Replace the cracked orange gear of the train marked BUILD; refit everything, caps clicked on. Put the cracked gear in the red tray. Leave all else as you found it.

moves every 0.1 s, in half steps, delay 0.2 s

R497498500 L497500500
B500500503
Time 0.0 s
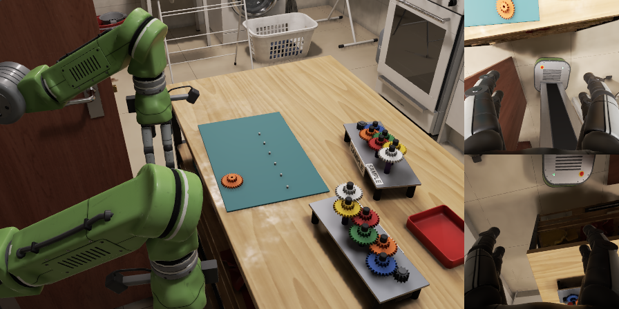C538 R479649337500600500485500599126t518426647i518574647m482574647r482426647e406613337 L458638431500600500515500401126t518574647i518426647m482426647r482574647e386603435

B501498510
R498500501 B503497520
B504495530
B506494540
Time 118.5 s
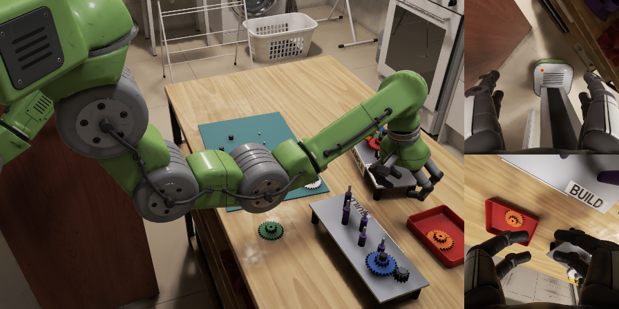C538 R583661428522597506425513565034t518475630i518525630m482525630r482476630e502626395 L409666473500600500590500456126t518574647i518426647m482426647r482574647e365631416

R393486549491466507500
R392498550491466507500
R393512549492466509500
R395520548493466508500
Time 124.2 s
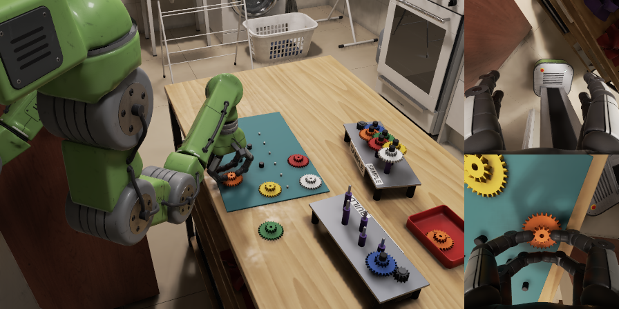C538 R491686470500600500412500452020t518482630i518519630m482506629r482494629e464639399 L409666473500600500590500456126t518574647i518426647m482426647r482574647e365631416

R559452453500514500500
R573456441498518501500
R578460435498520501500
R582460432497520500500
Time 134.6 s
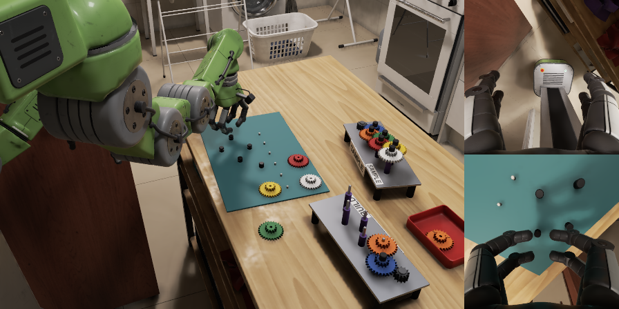C538 R489681516500600498442499418022t518480631i518519631m482519631r482481631e470616441 L409666473500600500590500456126t518574647i518426647m482426647r482574647e365631416

R500500500
hold
hold
hold
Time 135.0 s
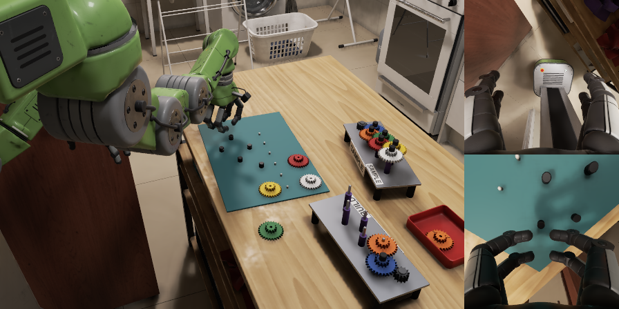C538 R488682517500600500443500418022t518480631i518519631m482519631r482481631e470615442 L409666473500600500590500456126t518574647i518426647m482426647r482574647e365631416

hold
R502498496
hold
R502498496
hold
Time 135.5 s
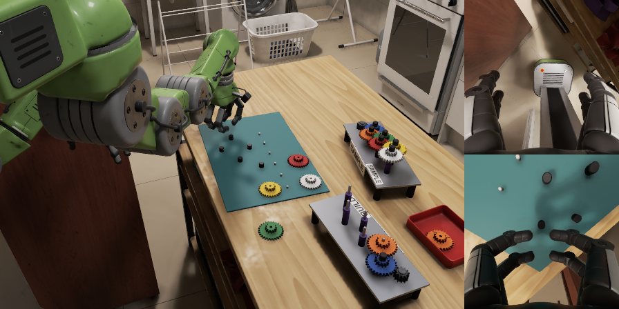C538 R488682517500600500443500418022t518480631i518519631m482519631r482481631e470615442 L409666473500600500590500456126t518574647i518426647m482426647r482574647e365631416

hold
R499516498
R499534498
R498542497
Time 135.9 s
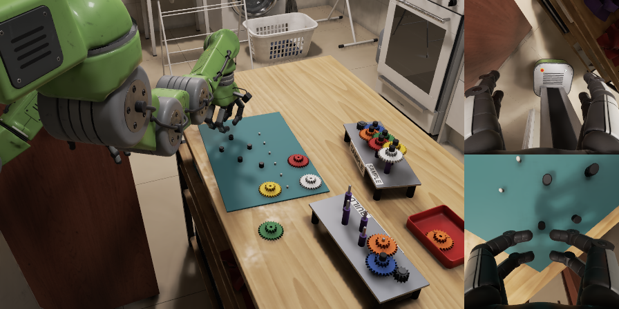C538 R489683517500600500443500418022t518480631i518519631m482519631r482481631e470615442 L409666473500600500590500456126t518574647i518426647m482426647r482574647e365631416

R500536497t500504500i500497500m500497500r500503500
R500526497t500506500i500495500m500495500r500505500
R500510497t500506500i500495500m500495500
Ri500495500m500495500r500505500
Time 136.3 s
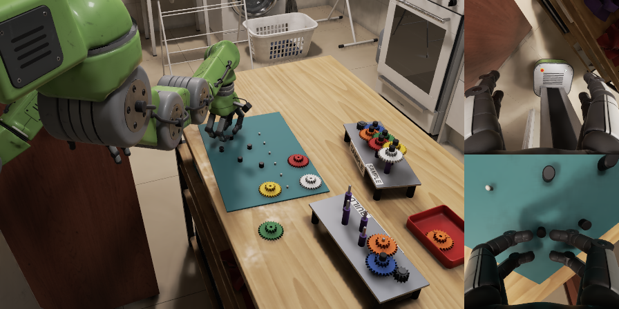C538 R489691517500600499443499418017t518484631i518517631m482517631r482483631e471615443 L409666473500600500590500456126t518574647i518426647m482426647r482574647e365631416

Rt500503500i500495500m500495500r500505500
Rt500498500i500499500m500495500r500505500
Ri500500499m500495500r500505500
R500500497m500495500r500505500
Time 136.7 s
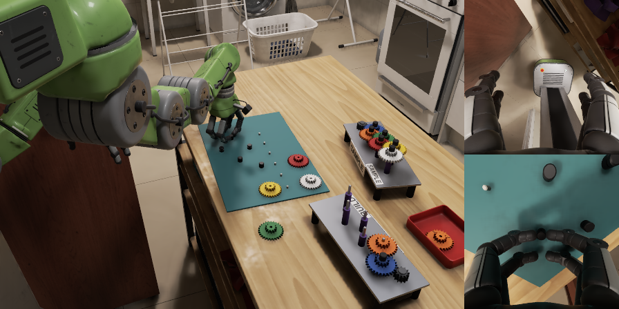C538 R489691517500600500443500418011t518486631i518514632m482511631r482488631e471615443 L409666473500600500590500456126t518574647i518426647m482426647r482574647e365631416

Rm500495500r500505500
Rt500501500i500499500m500498500r500503500
Rt500504498i500496498m500497498r500503498
Rt500506497i500492497m500494496r500506496
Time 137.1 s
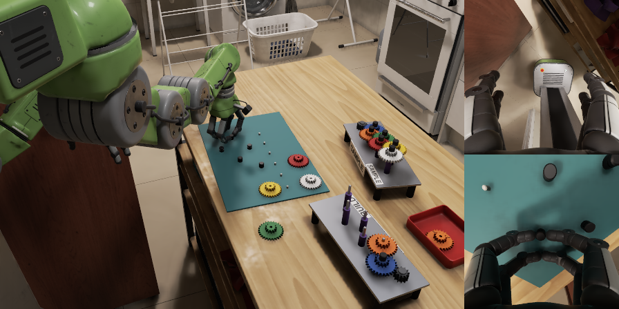C538 R489691517500600500443500418013t518485631i518514631m482507631r482493631e471615443 L409666473500600500590500456126t518574647i518426647m482426647r482574647e365631416

hold
Rt500505498
hold
hold
Ri500493497
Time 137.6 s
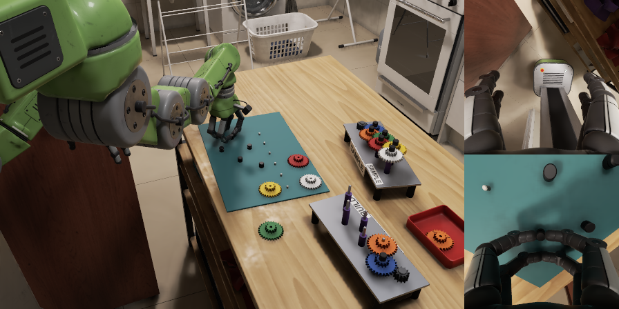C538 R489691517500600500443500418009t518487630i518512630m482506630r482494630e471615443 L409666473500600500590500456126t518574647i518426647m482426647r482574647e365631416

R498496497
hold
hold
R499498496
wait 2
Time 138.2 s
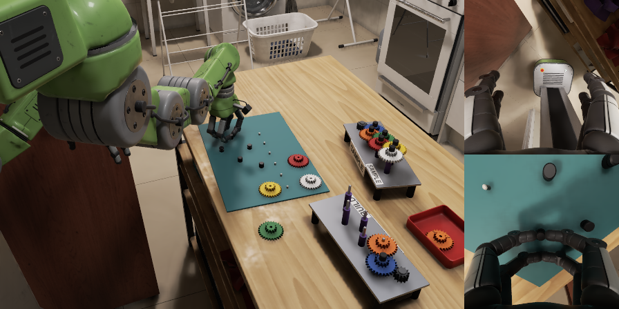C538 R488691517500600500443500418009t518487631i518512630m482506630r482494630e470616443 L409666473500600500590500456126t518574647i518426647m482426647r482574647e365631416

R499480496
R501460494
R508448484500502500500
R519448467500506500500
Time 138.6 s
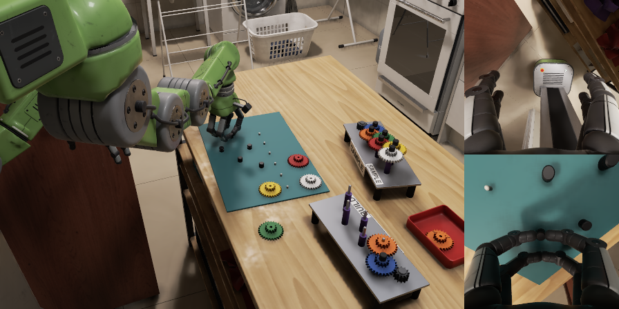C538 R488687517500600500443500418009t518487631i518512630m482506630r482494630e470616442 L409666473500600500590500456126t518574647i518426647m482426647r482574647e365631416

R536456443500514500500
R553464422500522500500
R561470410498526501500
R563472409497526500500
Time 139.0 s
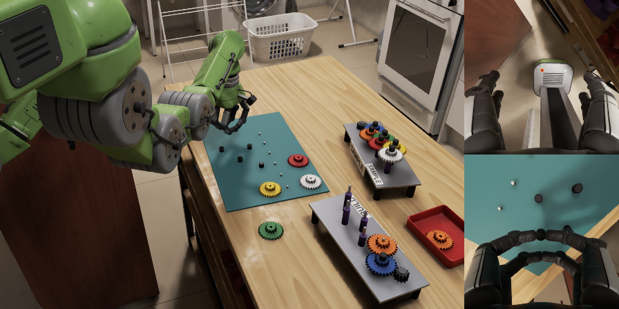C538 R495678507500600501436501423009t518487631i518512630m482506630r482494630e472623433 L408666473500600500590500456126t518574647i518426647m482426647r482574647e365631416

R563472409497524500500
R563472409497524500500
R563472409496524501500
R563474409496526501500
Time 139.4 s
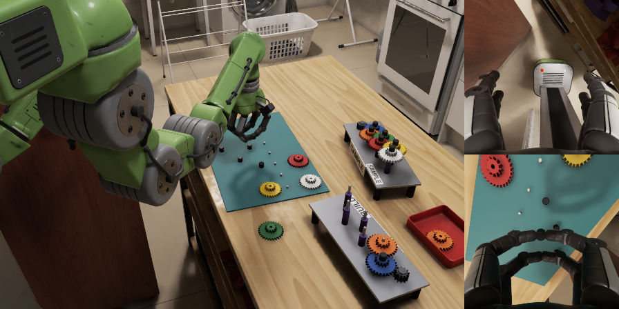C538 R508672489500600502423501436009t518487631i518512630m482506630r482494630e476628420 L409666473500600500590500456126t518574647i518426647m482426647r482574647e365631416

R564474408498526501500
R564474408498524501500
R563472409497524500500
R563472409497524500500
